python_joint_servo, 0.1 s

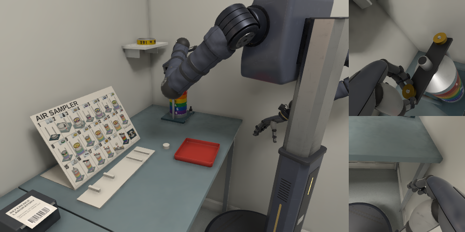R joints -57 25 -6 115 25 -18 15, 150 -201 -13, -7 37 -93, 100 -3 -8, 96, tips 15 -12 123, 21 106 124, 4 106 125, -13 107 122, -28 104 102. L joints 42 15 -42 98 16 -91 40, 591 71 254, 0 0 -100, -100 5 0, 21, tips 15 -30 124, 24 -66 125, 5 -65 124, -10 -41 58, -21 -40 52. Torso joints 845. Camera -404 827 572, 73 -56 -40, -61 -79 -1
right.servo_j([-0.998, 0.432, -0.113, 2.004, 0.443, -0.315, 0.262])
right.gripper.move(0.096)
right.move_thumb(0.015, -0.012, 0.123)
right.move_index(0.021, 0.106, 0.124)
right.move_middle(0.004, 0.106, 0.125)
right.move_ring(-0.013, 0.107, 0.122)
right.move_little(-0.028, 0.104, 0.102)
left.servo_j([0.736, 0.260, -0.728, 1.714, 0.280, -1.589, 0.700])
left.gripper.move(0.021)
left.move_thumb(0.015, -0.030, 0.124)
left.move_index(0.024, -0.066, 0.125)
left.move_middle(0.005, -0.065, 0.124)
left.move_ring(-0.010, -0.041, 0.058)
left.move_little(-0.021, -0.040, 0.052)
torso.move(0.845)

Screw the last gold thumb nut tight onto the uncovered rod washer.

right.servo_j([-0.998, 0.432, -0.113, 2.003, 0.443, -0.314, 0.262])
left.servo_j([0.738, 0.261, -0.726, 1.716, 0.288, -1.588, 0.691])
left.gripper.move(0.006)
left.move_thumb(0.018, -0.060, 0.111)
left.move_index(0.022, -0.051, 0.120)
left.move_middle(0.005, -0.051, 0.118)
left.move_ring(-0.010, -0.041, 0.056)
left.move_little(-0.021, -0.041, 0.052)
